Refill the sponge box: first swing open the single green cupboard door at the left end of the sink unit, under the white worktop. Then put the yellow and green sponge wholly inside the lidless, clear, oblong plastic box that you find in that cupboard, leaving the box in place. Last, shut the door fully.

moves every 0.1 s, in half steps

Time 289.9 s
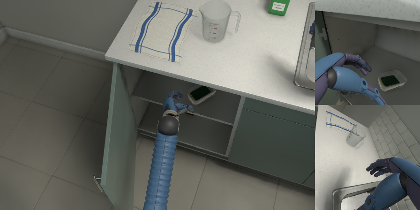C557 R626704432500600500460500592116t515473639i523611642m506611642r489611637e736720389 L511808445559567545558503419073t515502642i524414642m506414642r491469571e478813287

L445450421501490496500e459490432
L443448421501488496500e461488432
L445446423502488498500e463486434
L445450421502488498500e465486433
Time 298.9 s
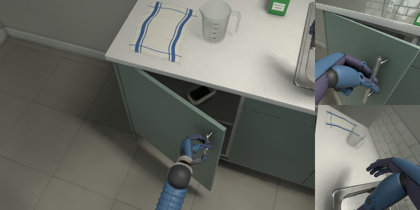C557 R626704432500600500460500592116t515473639i523611642m506611642r489611637e735720389 L533803395573557538546501411005t514470645i524455641m506446643r491464558e466821247

L577496577498484498500
L574498580498482498500e550532609
L570498583500482500500e554528608
L564496582500482500500
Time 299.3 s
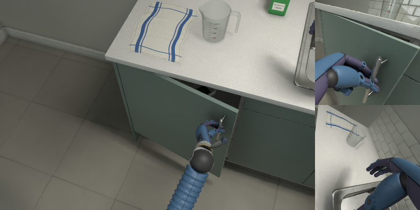C557 R626704432500600500460500592116t515473639i523611642m506611642r489611637e735720389 L548803412567557547556501417005t514470645i524454642m506446643r491464558e476827269

L555498577498482500500
L545498567498484498500
L537498556500486498500
L526498542500490500500t504473496m499521489
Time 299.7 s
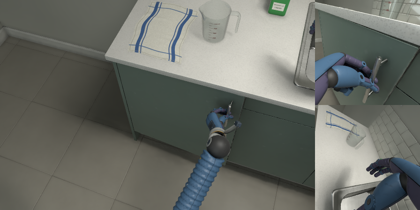C557 R626704432500600500460500592116t515473639i523611642m506611642r489611637e736720389 L558803427562557554566501425005t514470645i524454642m506445643r491464558e487831286

L518496531498492500500e525502536
L513496524498494498500e520500529
L510496521500494498500e518502523
L508496519500494498500
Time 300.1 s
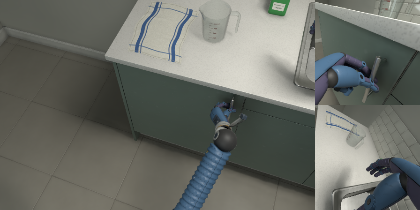C557 R626704432500600500460500592116t515473639i523611642m506611642r489611637e736720389 L562803434559557557569501428003t514468645i524454642m509445643r491464558e491831292

L507496517t505475496m496522488
L503500516498498500500t509475496i498506496
Lt507473496i497508495m496515492
L500502512
